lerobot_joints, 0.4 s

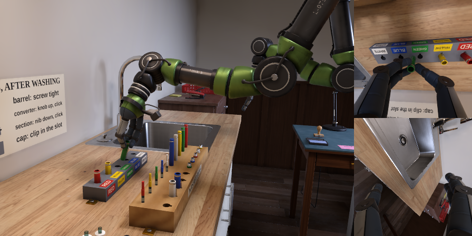R joints 20 -22 137 0 -109 2, 393 -338 201, 67 -27 -70, 64 -27 72, 126, tips 0 -75 146, 12 74 147, -12 74 147. L joints -5 19 79 -37 -82 -88, 649 227 107, 25 -9 -96, 15 99 -5, 5, tips 0 11 145, 12 -11 147, -12 -10 147. Torso joints 830. Base. Camera 260 1032 365, 27 -94 -20, -96 -28 2
{"right_j1.pos": 20.2, "right_j2.pos": -22.2, "right_j3.pos": 136.7, "right_j4.pos": 0.1, "right_j5.pos": -108.5, "right_j6.pos": 2.0, "right_grip.pos": 100, "right_thumb_x.pos": 0.0, "right_thumb_y.pos": -74.9, "right_thumb_z.pos": 145.6, "right_index_x.pos": 11.5, "right_index_y.pos": 73.7, "right_index_z.pos": 146.7, "right_middle_x.pos": -11.5, "right_middle_y.pos": 73.7, "right_middle_z.pos": 146.7, "left_j1.pos": -5.0, "left_j2.pos": 18.9, "left_j3.pos": 78.7, "left_j4.pos": -36.7, "left_j5.pos": -82.1, "left_j6.pos": -87.7, "left_grip.pos": 4, "left_thumb_x.pos": 0.0, "left_thumb_y.pos": 11.0, "left_thumb_z.pos": 144.6, "left_index_x.pos": 11.5, "left_index_y.pos": -11.3, "left_index_z.pos": 146.6, "left_middle_x.pos": -11.5, "left_middle_y.pos": -10.3, "left_middle_z.pos": 146.5, "t1.pos": 829.9, "forward.pos": 0.0, "left.pos": 0.0, "turn_left.pos": 0.0}

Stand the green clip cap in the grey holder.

{"right_j1.pos": 20.2, "right_j2.pos": -22.2, "right_j3.pos": 136.7, "right_j4.pos": 0.0, "right_j5.pos": -108.5, "right_j6.pos": 2.0, "right_grip.pos": 100, "right_thumb_x.pos": 0.0, "right_thumb_y.pos": -74.8, "right_thumb_z.pos": 145.6, "right_index_x.pos": 11.5, "right_index_y.pos": 73.6, "right_index_z.pos": 146.8, "right_middle_x.pos": -11.5, "right_middle_y.pos": 73.6, "right_middle_z.pos": 146.8, "left_j1.pos": -2.2, "left_j2.pos": 19.6, "left_j3.pos": 76.7, "left_j4.pos": -35.0, "left_j5.pos": -78.7, "left_j6.pos": -89.3, "left_grip.pos": 0, "left_thumb_x.pos": 0.0, "left_thumb_y.pos": 6.0, "left_thumb_z.pos": 143.6, "left_index_x.pos": 11.5, "left_index_y.pos": -4.7, "left_index_z.pos": 144.6, "left_middle_x.pos": -11.5, "left_middle_y.pos": -4.3, "left_middle_z.pos": 144.5, "t1.pos": 829.9, "forward.pos": 0.1, "left.pos": 0.0, "turn_left.pos": 0.0}
